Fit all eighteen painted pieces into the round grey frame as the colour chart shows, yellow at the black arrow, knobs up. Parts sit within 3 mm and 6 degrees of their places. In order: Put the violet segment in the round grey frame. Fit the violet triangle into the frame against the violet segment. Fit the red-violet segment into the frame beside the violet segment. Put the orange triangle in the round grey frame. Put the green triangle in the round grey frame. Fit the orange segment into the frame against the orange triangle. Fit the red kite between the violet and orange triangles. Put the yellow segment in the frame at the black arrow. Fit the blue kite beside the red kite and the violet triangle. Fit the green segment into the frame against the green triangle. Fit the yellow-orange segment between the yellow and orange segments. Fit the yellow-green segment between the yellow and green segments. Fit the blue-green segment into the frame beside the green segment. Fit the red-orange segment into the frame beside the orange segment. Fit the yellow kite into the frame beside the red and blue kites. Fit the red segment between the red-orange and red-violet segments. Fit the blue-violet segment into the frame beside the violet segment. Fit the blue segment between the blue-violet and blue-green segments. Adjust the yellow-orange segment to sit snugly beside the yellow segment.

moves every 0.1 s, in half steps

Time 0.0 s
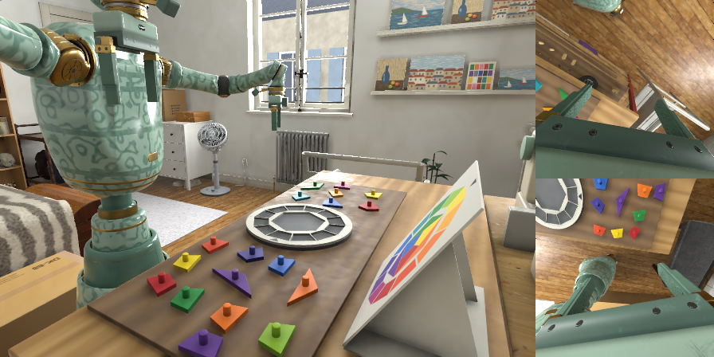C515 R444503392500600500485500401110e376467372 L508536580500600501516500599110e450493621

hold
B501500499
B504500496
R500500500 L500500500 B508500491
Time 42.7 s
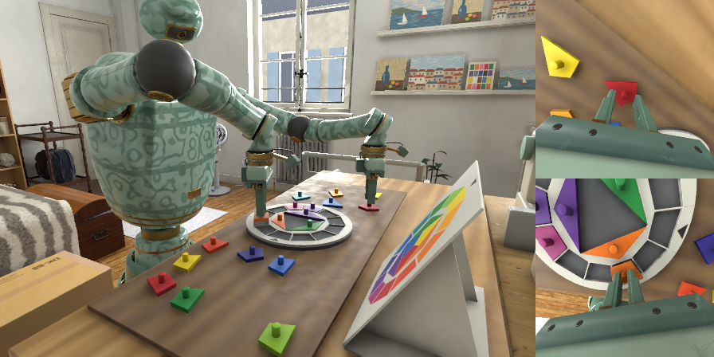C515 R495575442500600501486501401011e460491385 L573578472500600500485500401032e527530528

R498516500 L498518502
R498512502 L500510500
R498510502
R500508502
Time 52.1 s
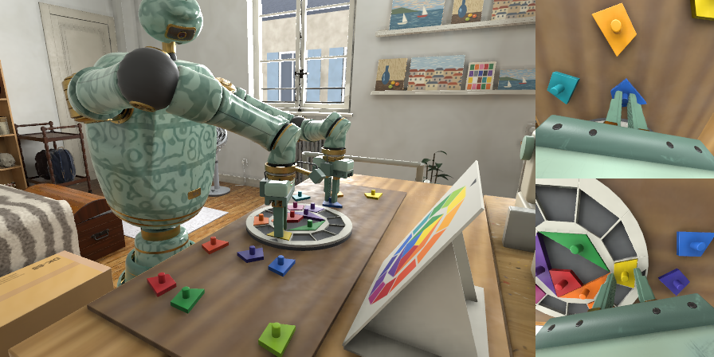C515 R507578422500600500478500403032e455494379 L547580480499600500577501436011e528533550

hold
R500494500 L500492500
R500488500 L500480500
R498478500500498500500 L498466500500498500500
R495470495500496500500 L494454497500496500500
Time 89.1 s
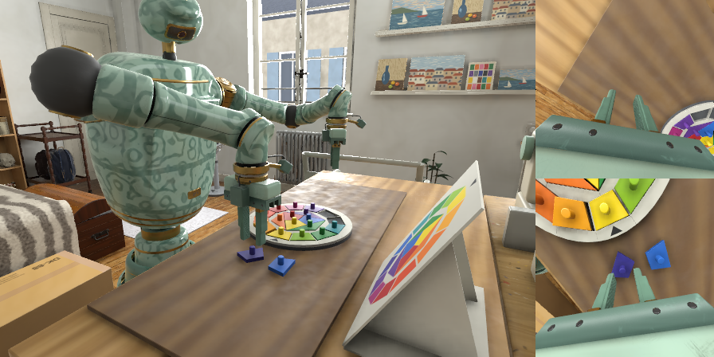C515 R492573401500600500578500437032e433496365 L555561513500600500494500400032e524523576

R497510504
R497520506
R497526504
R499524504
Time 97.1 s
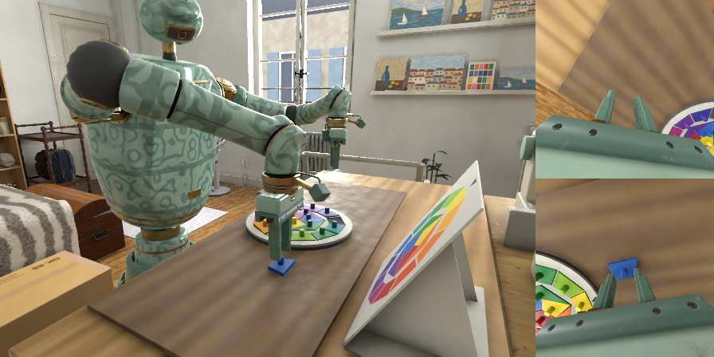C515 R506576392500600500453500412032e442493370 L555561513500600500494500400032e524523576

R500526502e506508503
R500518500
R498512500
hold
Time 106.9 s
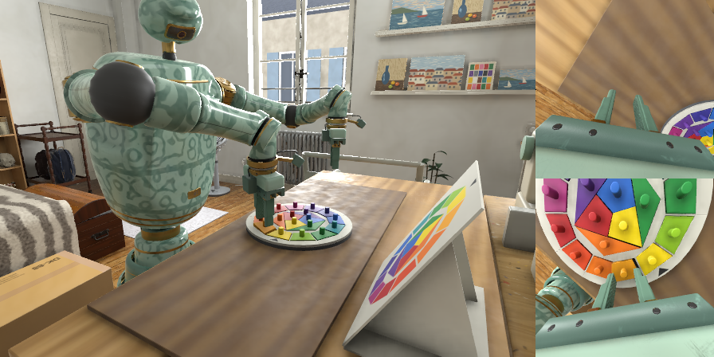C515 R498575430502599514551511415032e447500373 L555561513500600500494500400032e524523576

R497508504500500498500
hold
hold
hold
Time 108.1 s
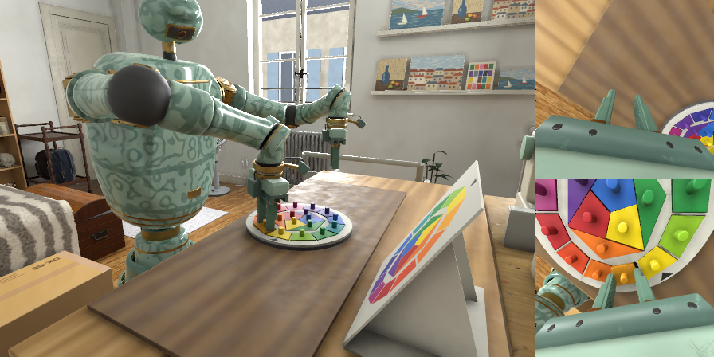C515 R498577431494599511550513414032e452501376 L555561513500600500494500400032e524523576

hold
R498500500
hold
R498498500
R498494500
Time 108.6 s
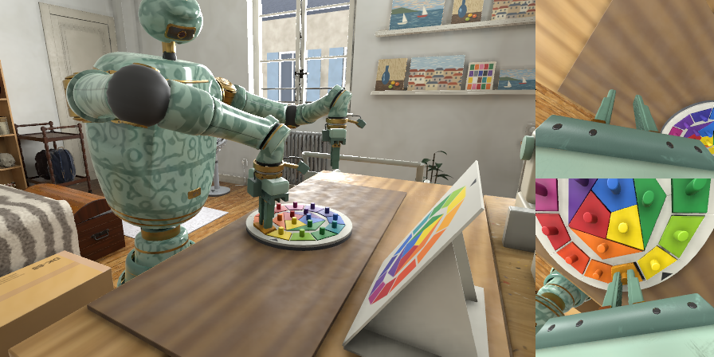C515 R498577431494599511550512414011e452500376 L555561513500600500494500400032e524523576

R500490498496500497500
R500488498489500494500
R500488498485500493500
R502490500485500493500
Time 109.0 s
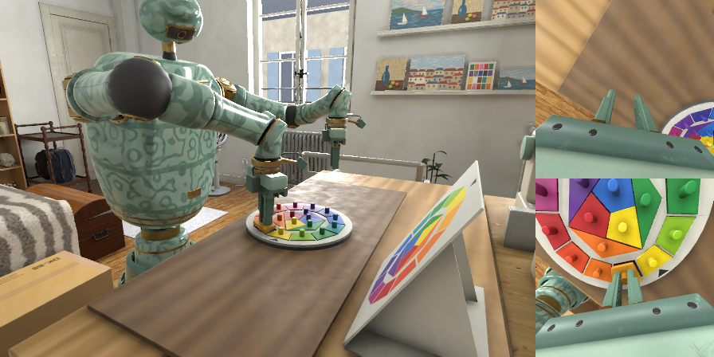C515 R498575430498600505550505414011e452497377 L555561513500600500494500400032e524523576

R500494500489500496500
hold
hold
R500500500
hold
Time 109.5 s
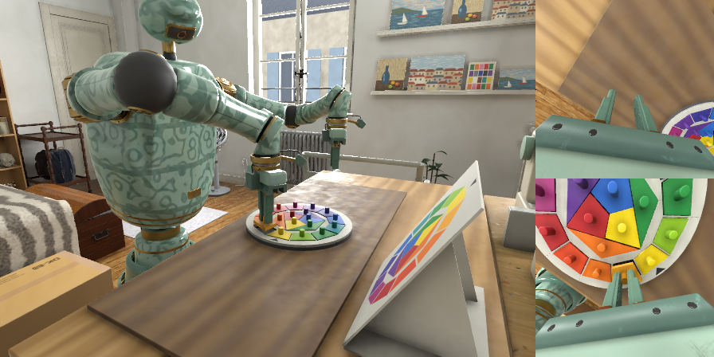C515 R499574430500600500550500413011e454496378 L555561513500600500494500400032e524523576

hold
R498498500500500498500
hold
hold
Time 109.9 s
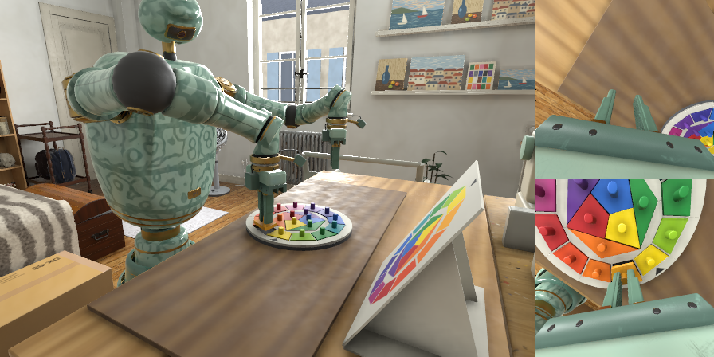C515 R498574430500600500550500413011e453496378 L555561513500600500494500400032e524523576

R500504500
R500508500
R498512500
R498512500
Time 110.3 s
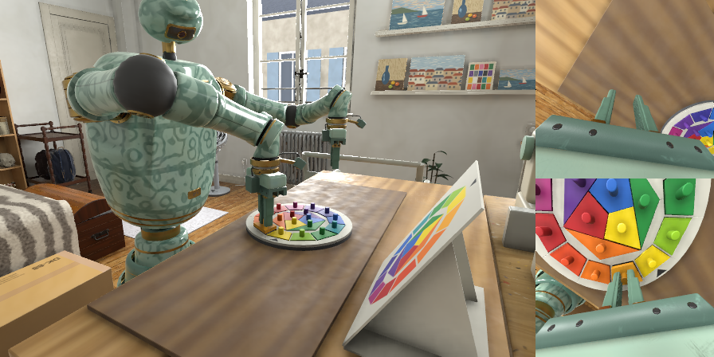C515 R498576430500600500550500413011e454497378 L555561513500600500494500400032e524523576

R500510500
R500508500
hold
R498502502
hold
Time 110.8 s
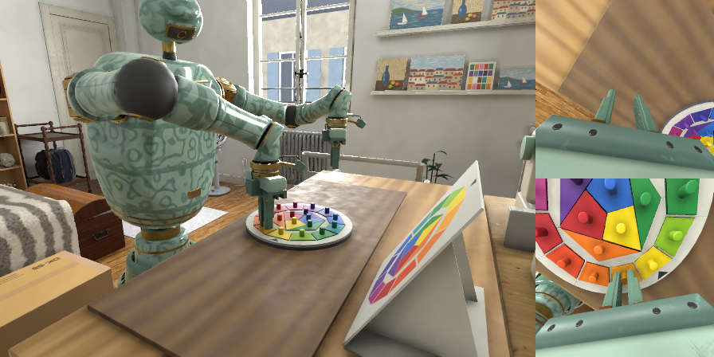C515 R499578430500600500550500413011e454498378 L555561513500600500494500400032e524523576

hold
R498500500500500500521
hold
hold
hold
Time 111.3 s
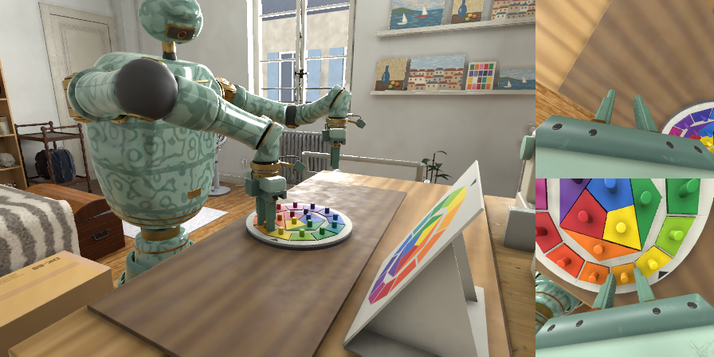C515 R498578430500600500550500413032e454498378 L555561513500600500494500400032e524523576

R500490500
R500474500
R498454500
R497436495
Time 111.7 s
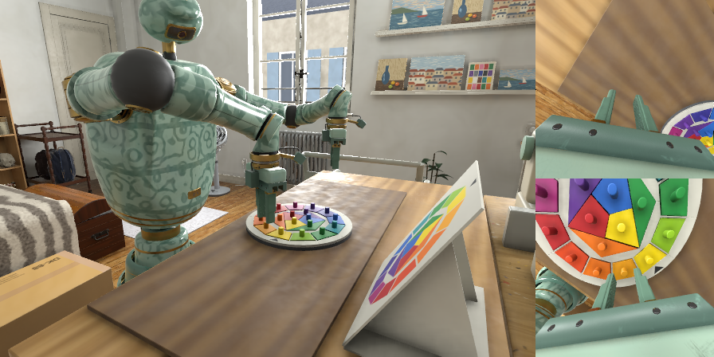C515 R498571430500600500550500413032e453495378 L555561513500600500494500400032e524523576

R488434478
R474446453
R457466421
R443484397
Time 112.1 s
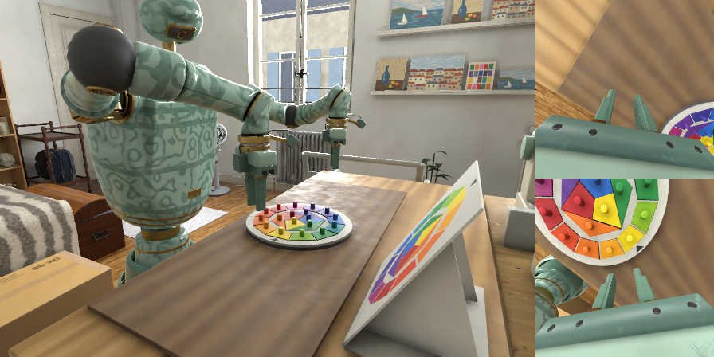C515 R492561417501600500550500413032e442488371 L555561513500600500494500400032e524523576

R440496390500500502500
R445502399
R457502423
R474500453
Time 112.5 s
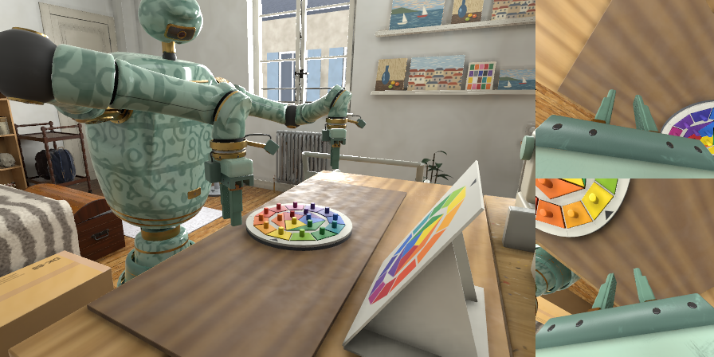C515 R481561399501600500550500414032e422491361 L555561513500600500494500400032e524523576

R489500480
R497500493
hold
hold
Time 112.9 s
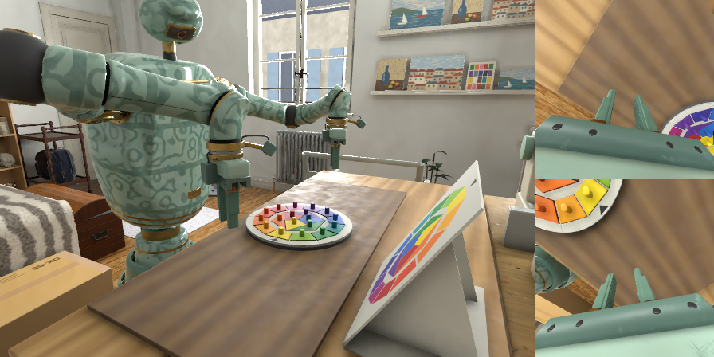C515 R481561397500600500550500413032e419491361 L555561513500600500494500400032e524523576

hold
hold
hold
hold
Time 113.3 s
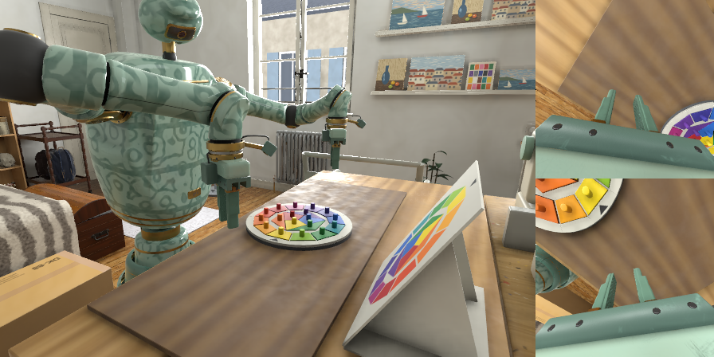C515 R481561397500600500550500413032e419491361 L555561513500600500494500400032e524523576

done
